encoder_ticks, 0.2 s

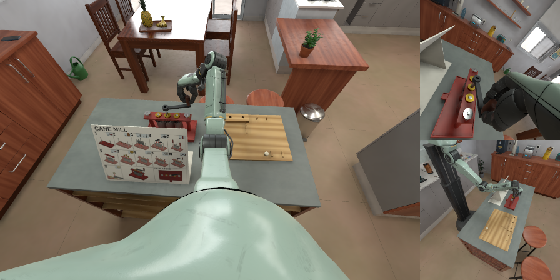R joints -10 47 69 37 -97 -53, 725 246 238, -3 6 -100, 27 96 5, 13, tips 20 39 148, 32 72 150, 8 70 150, -13 52 67. Torso joints 740. Base. Head 11 56. Camera 101 14 848, 55 11 -83, 19 -98 0
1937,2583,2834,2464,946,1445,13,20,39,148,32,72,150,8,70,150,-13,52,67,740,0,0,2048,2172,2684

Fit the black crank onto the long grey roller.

1938,2581,2834,2466,947,1444,0,24,64,139,28,53,142,7,61,146,-13,52,67,740,0,0,2048,2172,2684
